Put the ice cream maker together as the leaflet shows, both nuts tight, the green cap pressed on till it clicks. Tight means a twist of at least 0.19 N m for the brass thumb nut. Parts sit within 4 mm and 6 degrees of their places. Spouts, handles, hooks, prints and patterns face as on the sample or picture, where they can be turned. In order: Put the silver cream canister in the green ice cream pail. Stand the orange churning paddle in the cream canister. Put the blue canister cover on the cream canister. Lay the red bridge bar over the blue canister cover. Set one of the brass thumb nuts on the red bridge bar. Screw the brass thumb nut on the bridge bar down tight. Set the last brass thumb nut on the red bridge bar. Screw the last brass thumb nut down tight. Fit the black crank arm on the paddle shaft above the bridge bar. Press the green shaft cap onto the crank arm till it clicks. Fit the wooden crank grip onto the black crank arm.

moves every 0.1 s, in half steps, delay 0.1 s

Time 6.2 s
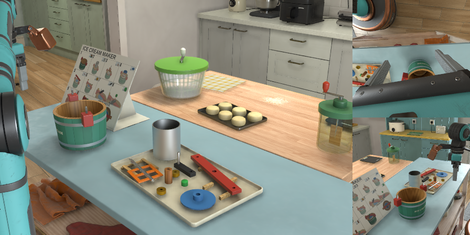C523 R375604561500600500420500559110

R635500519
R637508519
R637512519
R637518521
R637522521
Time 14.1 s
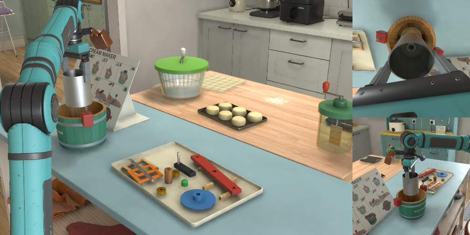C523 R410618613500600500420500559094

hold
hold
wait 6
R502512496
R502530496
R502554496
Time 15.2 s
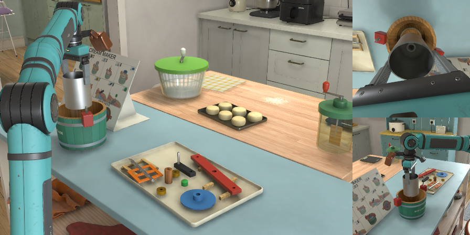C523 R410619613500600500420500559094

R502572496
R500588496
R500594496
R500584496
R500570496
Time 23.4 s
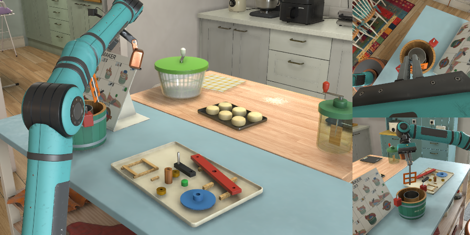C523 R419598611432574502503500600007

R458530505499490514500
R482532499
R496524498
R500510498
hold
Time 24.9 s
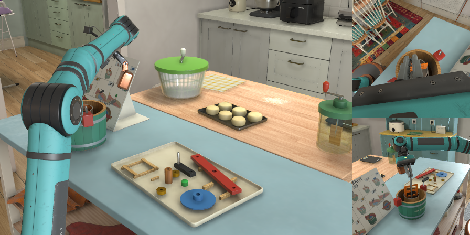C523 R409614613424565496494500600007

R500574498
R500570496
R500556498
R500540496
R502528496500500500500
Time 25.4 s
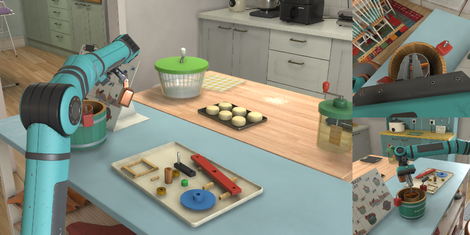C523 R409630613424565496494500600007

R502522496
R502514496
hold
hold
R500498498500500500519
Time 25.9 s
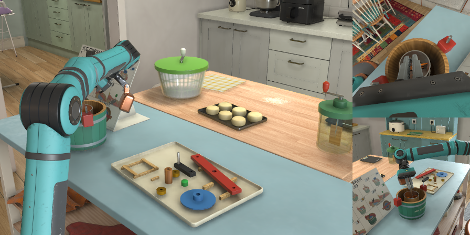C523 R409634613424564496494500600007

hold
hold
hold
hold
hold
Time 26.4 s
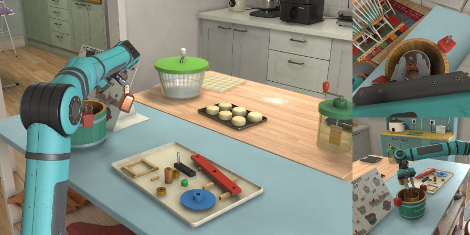C523 R409634613424564496494500600026

hold
hold
hold
R504490498
R508478499
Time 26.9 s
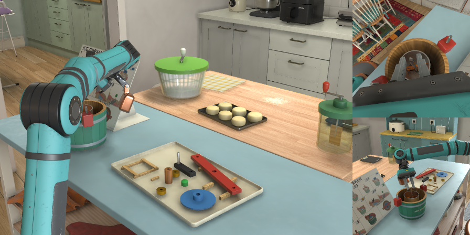C523 R409634613424564496494500600026

R518460497
R524446496
R533442482
R541446465500498498500
R557460436501496492500
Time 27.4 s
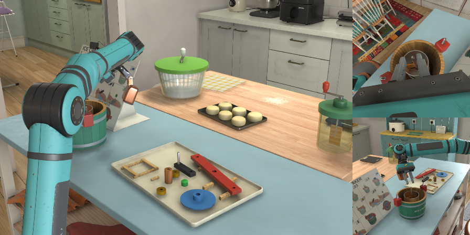C523 R414625612424565496494500600026

R576474411501494486518
R589490396501492482500
R594502390502490478500
R596510392504490474500
R596514390504488474500
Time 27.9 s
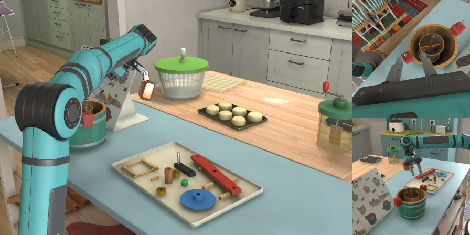C523 R431622593432573493490500599044

R598518390504488474500
R598522390504488474500
R598524392504490472500
R596526392504490472500
R596526392504488472500
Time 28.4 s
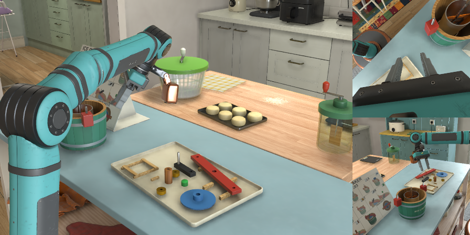C523 R452626570447585491482499598044

R596530392504488472500
R595532394506488472500
R595534394506490472500
R595536396506490474500
R595538396506488474500
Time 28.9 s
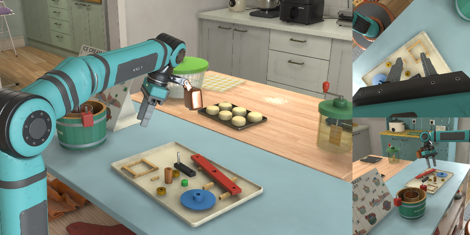C523 R473633548465593491474499597044

R595542398508488474500
R593544398508488472500
R593548400508490472500
R591552400508490472500
R589560404508490474500
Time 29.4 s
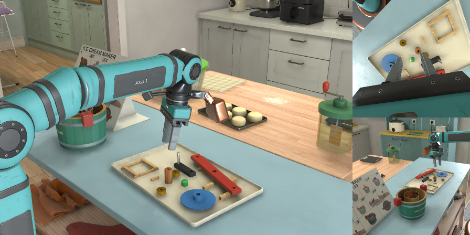C523 R493643526483598495467499594044

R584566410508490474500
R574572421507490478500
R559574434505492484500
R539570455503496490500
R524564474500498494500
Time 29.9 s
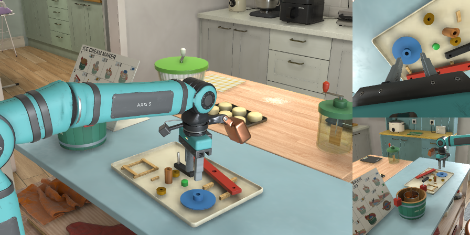C523 R509658509498600500461499592044

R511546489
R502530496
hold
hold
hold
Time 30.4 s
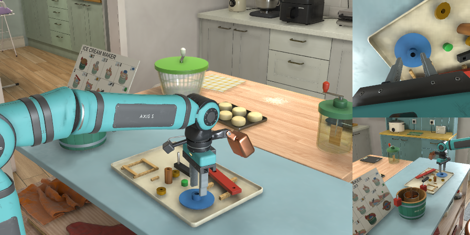C523 R512666507500600500460500592044

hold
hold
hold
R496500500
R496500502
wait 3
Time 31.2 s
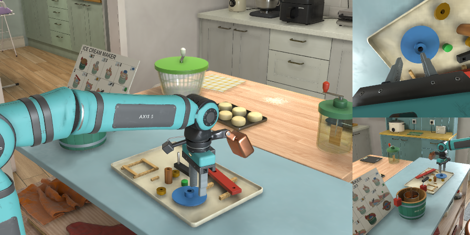C523 R511666507500600500460500592044

R494486502
R487476507
R475474516
R466482524
R470500522
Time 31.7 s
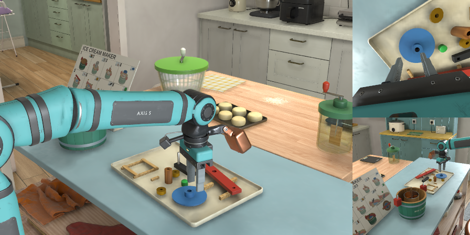C523 R509663509500600500460500592044

R479514515
R489520507
R496516502
hold
hold
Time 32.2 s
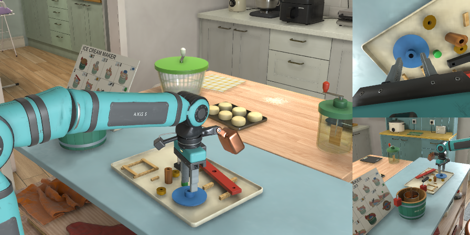C523 R506666512500600500460500592044

hold
R498510498
R498524498
R498534498
R498532500
R498520500
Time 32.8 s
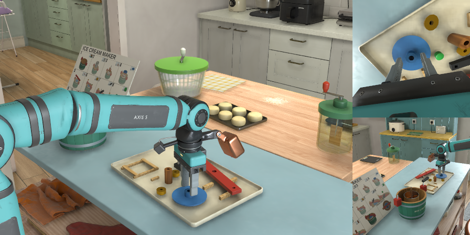C523 R506670511500600500460500592044

hold
hold
R498498498500500498460
R498498498500500498460
R498498498500500500466
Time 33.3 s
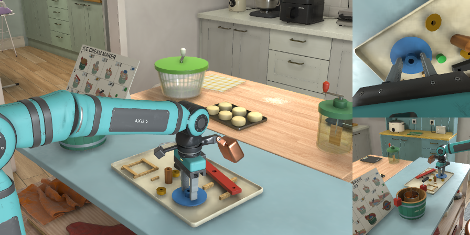C523 R506672511500600500460500592034

hold
hold
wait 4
R498490500
R498478500
R498454502
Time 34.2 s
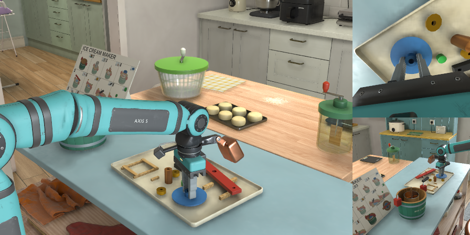C523 R506672511500600500460500592027

R494432504
R481412521
R461404537
R444406558
R431412569
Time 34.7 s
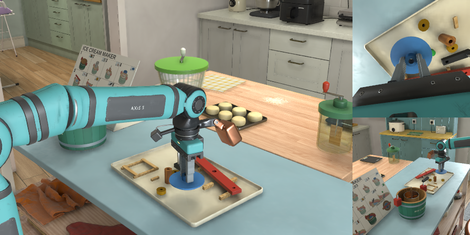C523 R503658514500600500460500592027

R422424579
R418432585
R416440586
R416444588
R414448590
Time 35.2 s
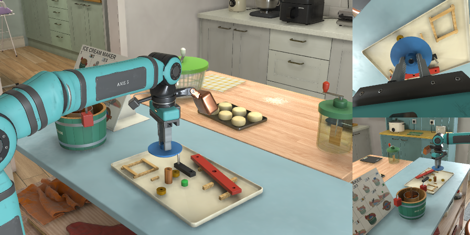C523 R487642531500600499460501592027

R413452592
R411456592
R411458592
R411462594
R409462594
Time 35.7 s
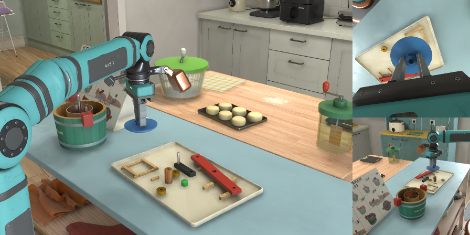C523 R468632551500600500460501592027

R409466594
R409466594
R411470594
R411472596
R409474596
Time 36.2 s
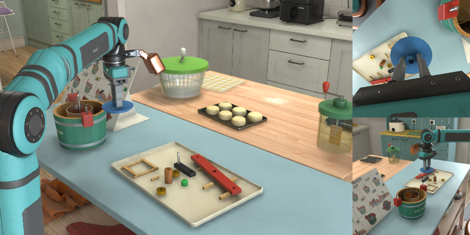C523 R449624572500600500460501592027

R409476594
R409478594
R409482594
R409486594
R411492592
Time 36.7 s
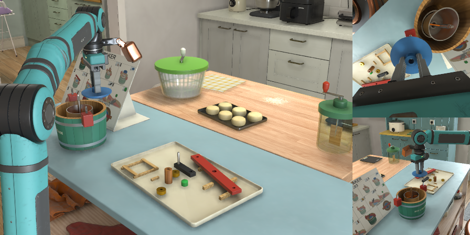C523 R429620593500600500460501592027

R418500585
R429508573
R448518553
R466526534
R483524515
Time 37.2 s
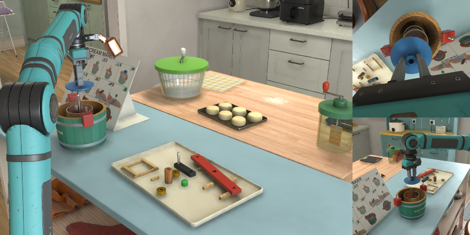C523 R412621611500600499460501592027

R494520504
hold
hold
R500498498
R500498498
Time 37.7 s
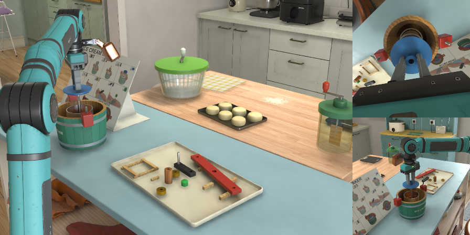C523 R410625613500600500460500592027

hold
hold
hold
R502496496
R502496494
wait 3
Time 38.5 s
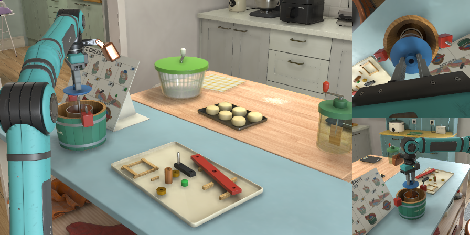C523 R410625613500600500460500592027

R500506498
R502514496
R502522496
R500524496
R500528498
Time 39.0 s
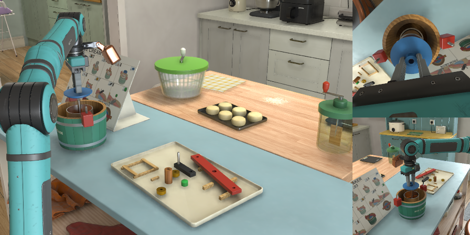C523 R410628613500600500460500592027

R500534498
R502540498
R500542496502500500500
R500540496
R500536496
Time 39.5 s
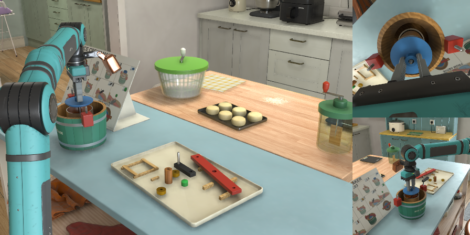C523 R410637613500600500460500592027

R500530496
R500524496
R500512496
hold
hold
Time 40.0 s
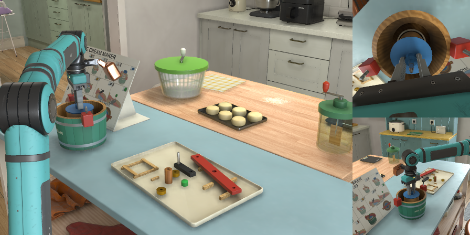C523 R410643613500600500460500592027

R500498498
hold
R500498498500500500514
hold
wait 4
R500490498
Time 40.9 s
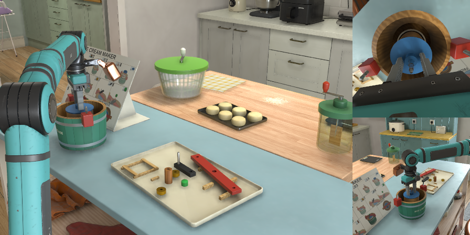C523 R410643613500600500460500592041

R500478498
R500456498
R502436496
R502422496
R507418492
